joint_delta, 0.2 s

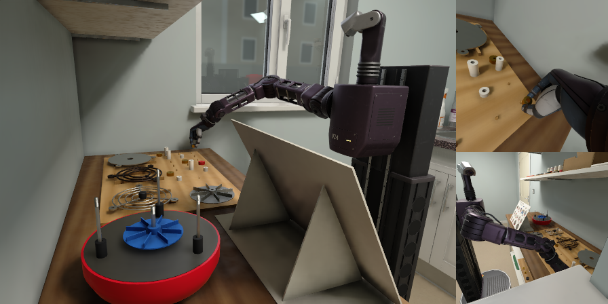R joints -37 103 11 84 66 -39 87, 473 -566 55, 23 13 -97, 48 -87 0, 6, tips 13 24 104, 13 49 105, 6 36 57, -8 34 51, -18 33 46. Torso joints 634. Base. Camera 802 749 375, -34 -90 -25, -94 35 2

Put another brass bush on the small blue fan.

R551536508550505407559494t501512497i502488496m500500497r500500498l500501498 B500500500
